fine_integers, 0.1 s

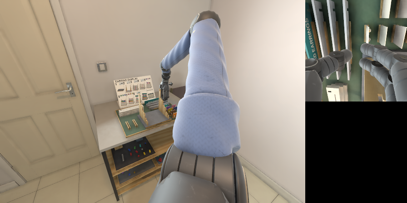R 483 -1036 130, 9 -5 -99, -77 63 -10, 14, tips 0 -19 177, 15 17 178, -15 17 178. Base. Head -62 28. Camera 96 -92 654, 41 -77 -48, -88 -47 0
48255,-103632,13006,-13222,27775,-1281,1358,0,-1883,17656,1517,1725,17776,-1517,1725,17769,0,0,0,-10831,4949

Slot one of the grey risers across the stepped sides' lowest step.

50478,-104708,10230,-14196,27528,-1052,1395,0,-1882,17673,1517,1756,17787,-1517,1754,17780,-5,2,-1,-10817,4954
